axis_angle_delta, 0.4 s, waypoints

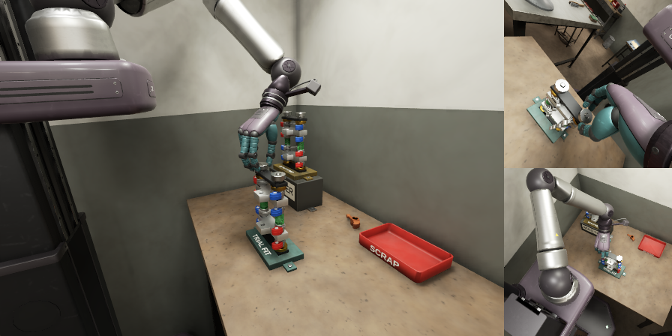R 373 -18 210, 0 0 -100, -93 -36 0, 32, tips 15 23 124, 24 70 125, 6 70 125, -10 40 66, -21 39 59. Base. Camera 165 -512 372, 33 89 -30, 93 -36 -6

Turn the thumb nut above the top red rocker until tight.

position: 0.1 0.0 -0.1; rotation: 0.00 0.00 -1.00 20.1; gripper: 0.9; thumb: 0.3 3.1 -1.0; index: -0.2 -1.5 -0.4; middle: 0.0 -1.4 -0.5; ring: 0.0 0.0 -0.4; little: 0.1 0.0 -0.3
base: 0.0 0.0 0.0
